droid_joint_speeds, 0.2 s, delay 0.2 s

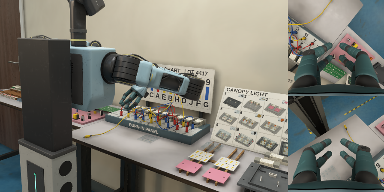R joints 70 38 -76 107 117 -86 13, 316 -28 177, -56 39 -73, 58 82 -1, 21, tips 19 -18 131, 19 19 131, -19 18 131, -19 -19 131. L joints 120 68 -112 119 108 -89 -4, 392 254 225, -8 -8 -99, -61 79 -1, 16, tips 19 16 131, 19 -16 131, -19 -17 131, -19 16 131. Torso joints 701. Base. Camera -656 -821 504, 80 56 -22, 58 -81 3

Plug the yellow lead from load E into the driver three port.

[-0.57, -0.40, -0.13, -0.55, 0.25, 0.28, -0.51, 0.82, 0.000, 0.000, 0.000, 0.000, 0.000, 0.000, 0.000, 0.000, 0.000, 0.000, 0.000, 0.000, 0.00, 0.22, 0.04, -0.11, -0.03, -0.22, -0.31, 0.85, 0.000, 0.000, 0.000, 0.000, 0.000, 0.000, 0.000, 0.000, 0.000, 0.000, 0.000, 0.000, 0.003, 0.000, 0.000, 0.00]
